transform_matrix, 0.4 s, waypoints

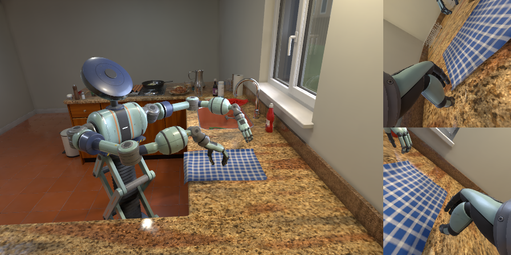R 596 233 115, 8 4 -100, 72 69 8, 36, tips 15 22 124, 21 73 125, 4 73 125, -13 73 121. L 522 642 70, 30 19 -93, -71 70 -8, 36, tips 15 -21 125, 21 -72 125, 4 -72 125, -13 -72 122. Camera 1242 -621 771, -64 66 -39, 73 68 -3
right matrix: -0.688 0.721 0.082 0.596 0.725 0.688 0.036 0.233 -0.030 0.084 -0.996 0.115; gripper: 0.036; thumb: 0.015 0.022 0.124; index: 0.021 0.073 0.125; middle: 0.004 0.073 0.125; ring: -0.013 0.073 0.121
left matrix: -0.638 -0.708 0.302 0.522 -0.686 0.701 0.195 0.642 -0.349 -0.083 -0.933 0.070; gripper: 0.036; thumb: 0.015 -0.021 0.125; index: 0.021 -0.072 0.125; middle: 0.004 -0.072 0.125; ring: -0.013 -0.072 0.122

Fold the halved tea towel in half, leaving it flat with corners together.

right matrix: -0.704 0.710 0.017 0.588 0.710 0.704 0.007 0.224 -0.007 0.017 -1.000 0.111; thumb: 0.015 0.021 0.125; index: 0.021 0.072 0.125; middle: 0.004 0.072 0.125; ring: -0.013 0.072 0.121
left matrix: -0.638 -0.708 0.301 0.522 -0.686 0.701 0.194 0.642 -0.349 -0.083 -0.933 0.070; index: 0.021 -0.072 0.126; ring: -0.012 -0.072 0.122
